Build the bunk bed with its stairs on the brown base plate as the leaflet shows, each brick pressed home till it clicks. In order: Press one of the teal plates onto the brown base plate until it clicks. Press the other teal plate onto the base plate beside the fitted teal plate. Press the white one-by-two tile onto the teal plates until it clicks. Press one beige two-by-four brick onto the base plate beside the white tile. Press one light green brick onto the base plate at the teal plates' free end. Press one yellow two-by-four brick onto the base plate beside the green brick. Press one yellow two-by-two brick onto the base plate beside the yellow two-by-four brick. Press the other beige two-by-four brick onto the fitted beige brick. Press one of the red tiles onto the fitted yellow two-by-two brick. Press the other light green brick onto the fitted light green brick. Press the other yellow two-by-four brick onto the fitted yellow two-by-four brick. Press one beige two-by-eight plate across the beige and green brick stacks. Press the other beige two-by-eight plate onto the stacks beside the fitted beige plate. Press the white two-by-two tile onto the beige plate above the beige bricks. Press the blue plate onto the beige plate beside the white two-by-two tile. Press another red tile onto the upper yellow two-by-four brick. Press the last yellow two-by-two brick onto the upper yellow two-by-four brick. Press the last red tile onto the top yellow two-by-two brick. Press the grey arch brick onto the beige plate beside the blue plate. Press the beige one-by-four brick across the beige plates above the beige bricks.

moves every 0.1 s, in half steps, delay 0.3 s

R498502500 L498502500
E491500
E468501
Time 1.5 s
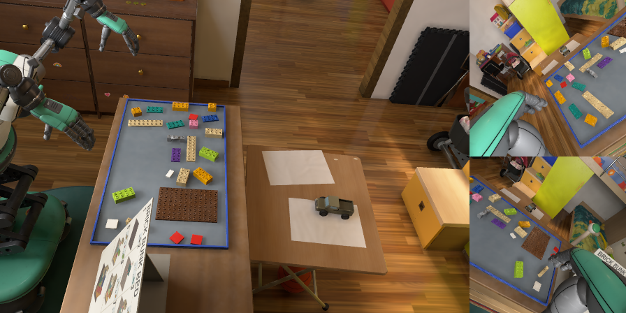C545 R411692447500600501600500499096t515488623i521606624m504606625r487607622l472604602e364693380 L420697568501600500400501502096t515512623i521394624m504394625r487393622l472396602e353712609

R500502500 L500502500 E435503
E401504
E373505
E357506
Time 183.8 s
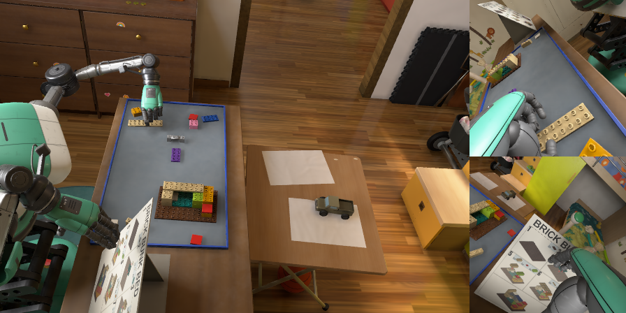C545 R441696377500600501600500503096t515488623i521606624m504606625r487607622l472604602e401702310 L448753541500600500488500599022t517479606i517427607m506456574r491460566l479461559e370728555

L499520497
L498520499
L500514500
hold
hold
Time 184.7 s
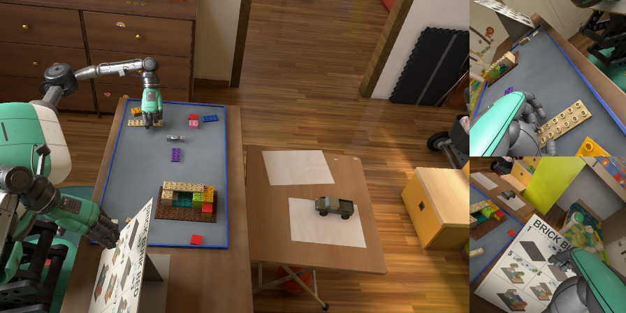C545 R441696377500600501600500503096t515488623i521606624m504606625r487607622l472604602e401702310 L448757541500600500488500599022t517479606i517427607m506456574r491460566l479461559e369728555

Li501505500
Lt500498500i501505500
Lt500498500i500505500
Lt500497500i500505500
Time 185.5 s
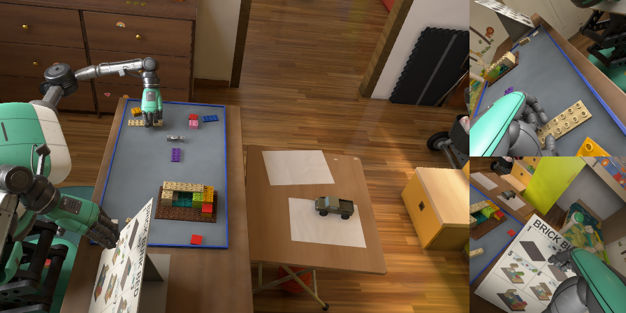C545 R441696377500600501600500503096t515488623i521606624m504606625r487607622l472604602e401702310 L448757541500600500488500599009t517471606i518439608m506456574r491460566l479461559e369728555

L500492500t500497499i500503499m500500497r500500497
L500484500t500497499i500503499m500500497l500499498
L498480499t500497499i500504499m500500497r499499498l500499498
L498486499t500498502i500502502m500500505r499500504l500500504
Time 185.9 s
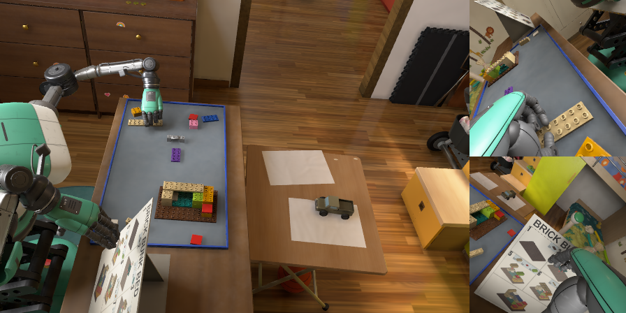C545 R441696377500600501600500503096t515488623i521606624m504606625r487607622l472604602e401702310 L448757541500600500488500599003t518468605i519443606m507456571r491460564l479461557e369728555

Lt500497502i500502503
Lt500497502i500502502r500500504
Lt500501500i500496500
L500488500t500508501i499489500
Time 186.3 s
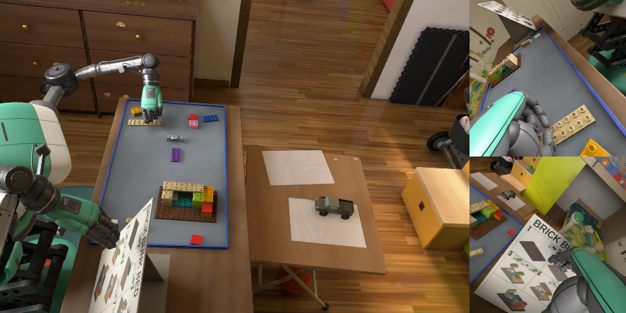C545 R441696377500600501600500503096t515488623i521606624m504606625r487607622l472604602e401702310 L448753541500600500488500599000t518464605i519446606m507456570r490460562l478460556e370728555

L500472500t499513501i498484500
L500452500t499511500i498485500
L500440500t499509501
L499460502t499506500
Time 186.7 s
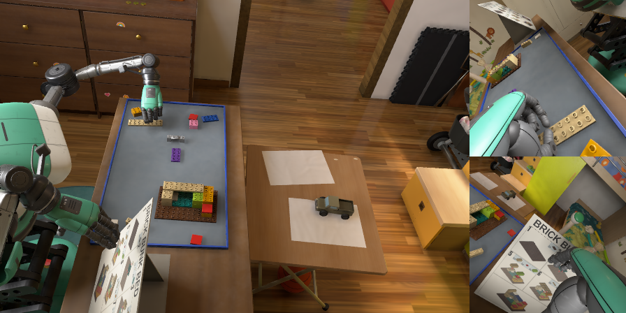C545 R441696377500600501600500503096t515488623i521606624m504606625r487607622l472604602e401702310 L448753541500600500488500599000t518463606i519445608m507456575r490460566l478461560e370728555

L499496502
L499534502t500501499
L498556499
L498554499
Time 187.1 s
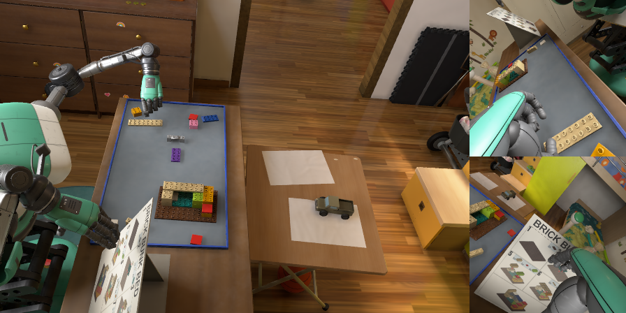C545 R441696376500600501600499503096t515488623i521606624m504606625r487607622l472604602e400702310 L448742541500600500488500599021t517478607i517427608m507456575r490460566l478461560e374728555

L498538499
L500522500
L500514500
L500508500
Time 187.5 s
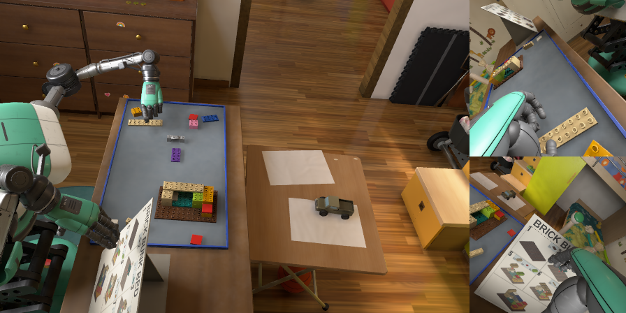C545 R441696377500600501600500503096t515488623i521606624m504606625r487607622l472604602e401702310 L448750541500600500488500599022t517479606i517427608m507456575r490460566l478461560e371728555

hold
hold
L499512502500502500500
L498522503
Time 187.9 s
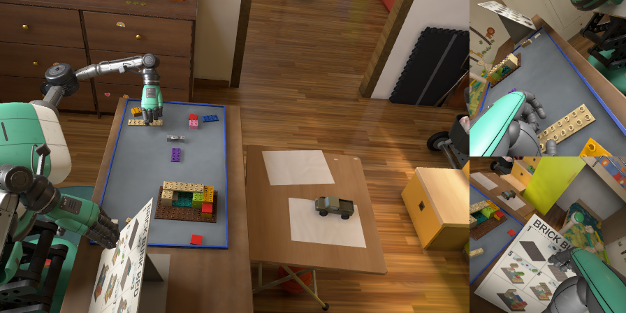C545 R441696377500600501600500503096t515488623i521606624m504606625r487607622l472604602e401702310 L448754541500600500488500599022t517479606i517427608m507456575r490460566l478461560e370728555

L498522503
L497514501
L498508499
hold
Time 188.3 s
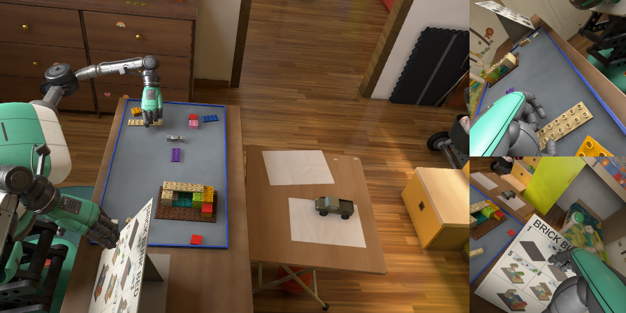C545 R441696377500600501600500503096t515488623i521606624m504606625r487607622l472604602e401702310 L448756542500600500489500599022t517479606i517427608m507456575r490460566l478461560e369728555

L500502500
Lt500497500i500503500
Lt500495500i500505500
hold
Lt501497500i501505500
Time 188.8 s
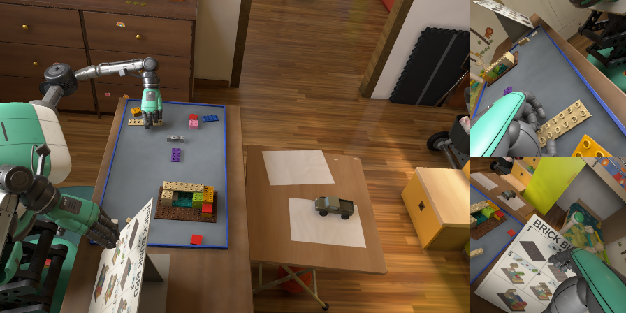C545 R441696377500600501600500503096t515488623i521606624m504606625r487607622l472604602e401702310 L448757542500600500489500599022t517479606i517427608m507456575r490460566l478461560e369728555

Li501505500
Lt501499500i501505500
Lt500498500i500505500
Lt500497500i500505500
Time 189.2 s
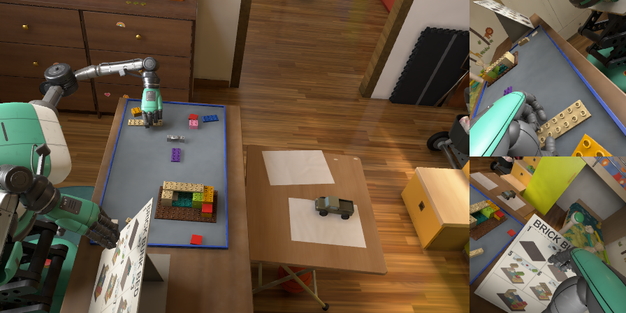C545 R441696377500600501600500503096t515488623i521606624m504606625r487607622l472604602e401702310 L448757542500600500489500599014t517474606i517433608m507456575r490460566l478461560e369728555

Lt500499499i500501499
Lt500496498i501504497m500500498r500500498l501500498
Lt500493497i501507496m500500497r500500497
Lt500492497i501509496m500500497r500500497l501500497
Li502509496m500500497r500500497
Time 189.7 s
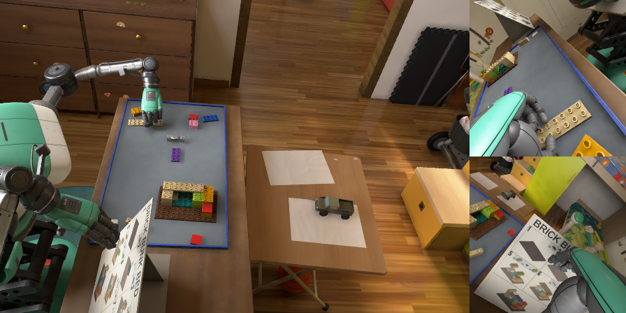C545 R441696376500600501600500503096t515488623i521606624m504606625r487607622l472604602e401702310 L448757542500600500489500599011t517473607i518437609m507456575r490460566l478461560e369728555

L500498500m500500497r500500497l501500497
L500492500m500500497r500500497
L500484500m500500497r500500497l500500498
L498480499i501509495m500500497r500499497l500500498
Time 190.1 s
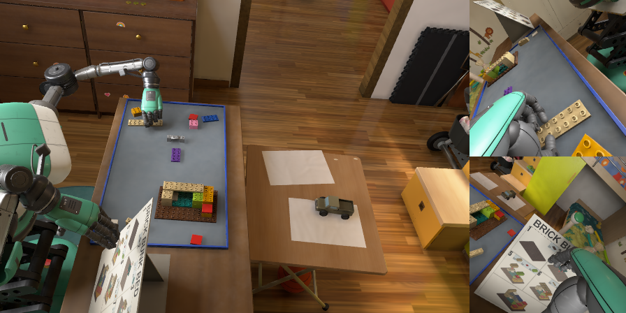C545 R441696377500600501600500503096t515488623i521606624m504606625r487607622l472604602e401702310 L448757542500600500489500599011t517472607i518436608m507456571r490460563l479461557e369728555

L498486499
Lm500500497r500499498l500499498
hold
hold
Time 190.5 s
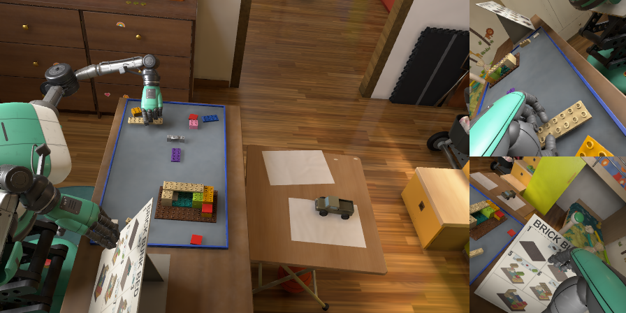C545 R441696377500600501600500503096t515488623i521606624m504606625r487607622l472604602e401702310 L448754542500600500489500599011t517472607i518437608m507456567r490460559l479460554e370728555

L506490490m500499498r500499499l500499499
L514478473500502500500
L528472447
L537472424502504501500r499499499
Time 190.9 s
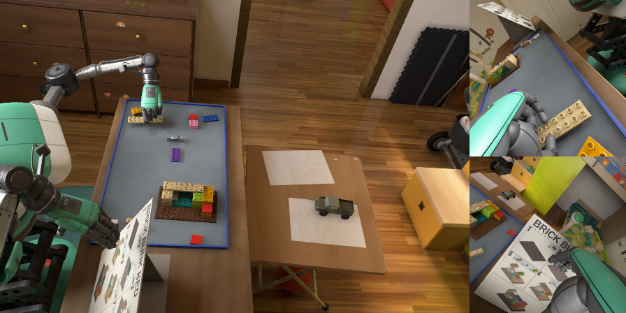C545 R441696377500600501600500503096t515488623i521606624m504606625r487607622l472604602e401702310 L448753542500600500489500599011t517472607i518437608m507456564r490459557l478459552e370728555

L547474407
L551478402502504501500
L553482399e574500487
L551482398500504500500e574494482
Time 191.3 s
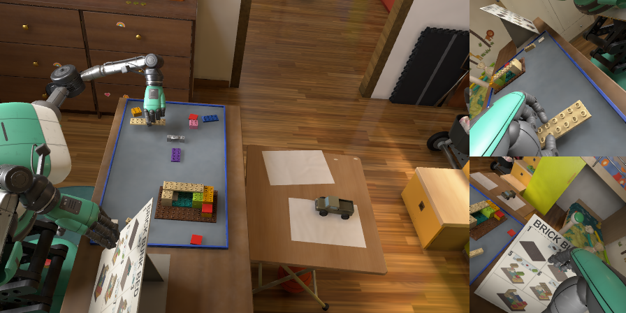C545 R441696377500600501600499503096t515488623i521606624m504606625r487607622l472604602e401702310 L452749534500600500490500599011t517472607i518437608m507455563r490458556l478459551e376729554

L551484398
L552488400500504500500
L553488399
L553488399500504500500
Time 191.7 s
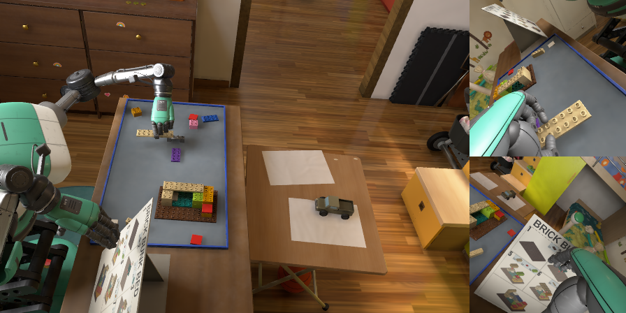C545 R441696377500600500600500503096t515488623i521606624m504606625r487607622l472604602e400702310 L461744513499600501492498600011t517472607i518437608m507455563r490458556l478459551e391729551

L553490399e581486451
L553492399500504500500e578482445
L551494398500504500500e574482440
L551494398e572482432
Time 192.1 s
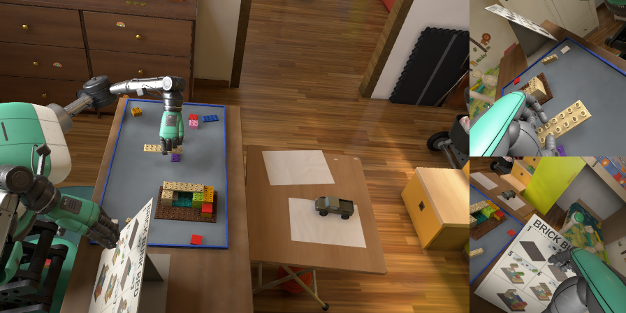C545 R441696377500600500600500503096t515488623i521606624m504606625r487607622l472604602e400702310 L472740489498600502495498600011t517472607i518437608m507455563r490458556l478459551e408729543

L553496399501502498500e566482426
L551500402501504498500e561480423
L541508417e549484431
L534514436500502500500
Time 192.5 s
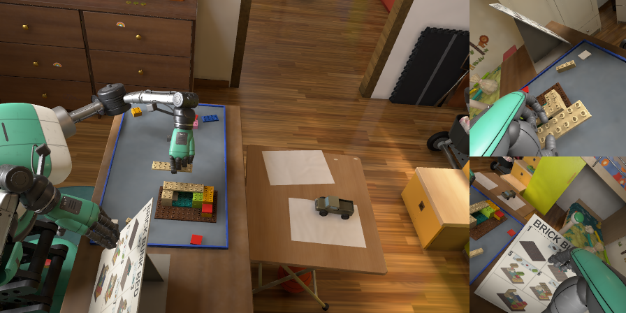C545 R441696377500600500600500503096t515488623i521606624m504606625r487607622l472604602e401702310 L482738467497600503498497600011t517472607i518437608m507455563r490458556l478459551e423726530

L519516465
L506522487
L500516500
L501510503
